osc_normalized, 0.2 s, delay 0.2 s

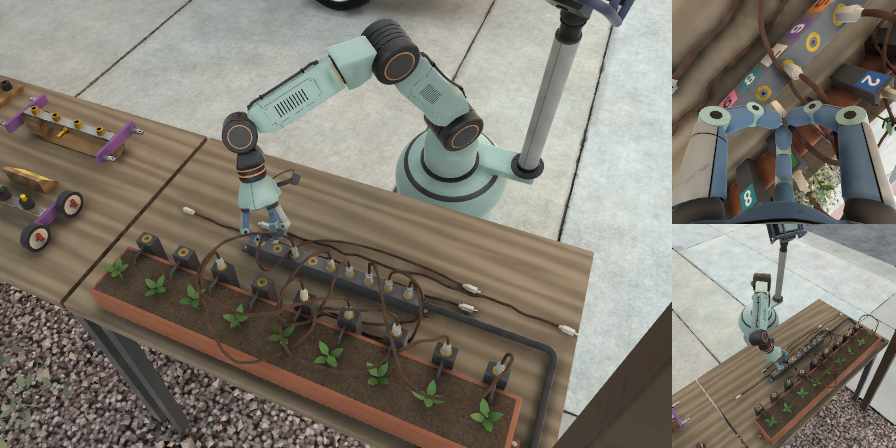R 484 -255 946, 28 33 -90, 87 31 39, 8, tips 0 -12 130, 11 6 133, -11 6 133. Base. Camera 1103 230 1908, -57 -30 -77, -42 90 -3

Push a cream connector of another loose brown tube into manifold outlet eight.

[-0.010, 0.006, -0.064, 0.000, 0.000, 0.000, 1.00, 0.000, 0.007, -0.002, 0.000, 0.000, 0.000, 0.000, 0.000, 0.000, 0.000, 0.000, 0.000]
